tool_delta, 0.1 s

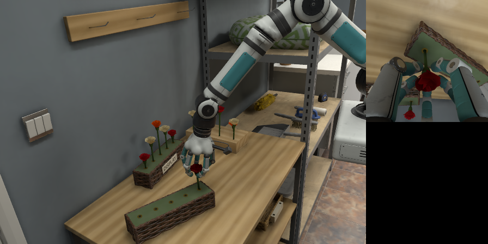R -1 588 898, -20 98 4, -96 -19 -22, 33, tips 0 -24 147, 23 -7 147, 15 20 147, -14 19 147, -23 -8 146. Base. Camera 744, -3 40 91, 100 8 0

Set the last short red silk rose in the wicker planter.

R502496508498499500501i500500500m500500500r500500500l500500500 B500500500
